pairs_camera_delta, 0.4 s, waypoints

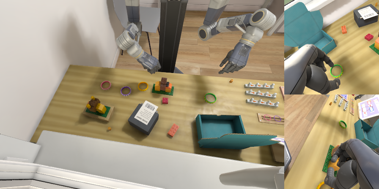R 54 -140 833, 9 47 88, 95 22 -21, 5, tips 17 33 106, 18 61 108, 6 43 74, -10 40 66, -21 39 60. L 393 -130 716, -20 41 89, 34 -82 45, 19, tips 15 -23 124, 15 -70 126, 6 -44 74, -10 -40 66, -21 -39 60. Base. Camera 1521, -7 -49 -87

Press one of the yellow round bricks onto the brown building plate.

R: position x=-8 y=-6 z=+9 rotation rx=+0.5 ry=-0.5 rz=+0.0 grip=-1 thumb thumb_x=+0 thumb_y=+0 thumb_z=+1 index index_x=+0 index_y=+0 index_z=+0 middle middle_x=+0 middle_y=+0 middle_z=+0 little little_x=+0 little_y=+0 little_z=-1 | L: position x=+78 y=+8 z=+49 rotation rx=-2.4 ry=+7.6 rz=-2.5 grip=-7 thumb thumb_x=+1 thumb_y=-3 thumb_z=-1 index index_x=+0 index_y=+5 index_z=-1 middle middle_x=+0 middle_y=+0 middle_z=-1 ring ring_x=+0 ring_y=+0 ring_z=+0 little little_x=+1 little_y=+0 little_z=-1 | base forward=+0 left=+0 turn_left=+0.0
